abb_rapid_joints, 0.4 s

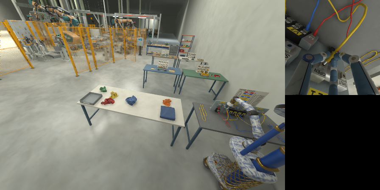R joints -15 43 -8 53 5 78 -90, 658 108 196, 11 0 -99, -14 99 -1, 7, tips 0 -15 146, 7 8 144, -5 8 142. Torso joints 506. Base. Camera -909 1343 1305, 80 16 -58, 23 -97 5
MoveAbsJ [-14.5,42.6,-8.3,52.9,5.0,78.3,-90.3], vmax, fine, tool0;
g_MoveTo 7.1;
Set_thumb [0.0,-15.0,146.0];
Set_index [7.0,7.9,143.9];
Set_middle [-4.9,7.5,142.2];
Set_torso [505.9];
Set_base [0.0,0.0,0.0];

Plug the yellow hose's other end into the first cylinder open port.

MoveAbsJ [-14.2,45.5,-8.2,48.6,5.1,79.6,-89.9], vmax, fine, tool0;
g_MoveTo 0.0;
Set_thumb [0.0,2.3,136.7];
Set_index [-5.2,-3.2,134.7];
Set_middle [4.4,-3.4,135.0];
Set_base [0.0,0.1,0.0];
